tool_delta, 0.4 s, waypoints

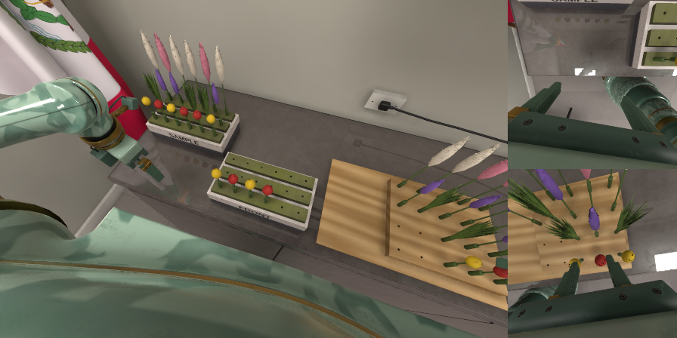R 567 479 34, 9 94 34, 96 1 -28, 49. L -284 437 265, 3 100 6, 85 0 -53, 110. Base. Camera 640, 0 86 50, 100 0 0

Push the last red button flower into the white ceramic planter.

R483516548498500506500 L500500500 B500500500
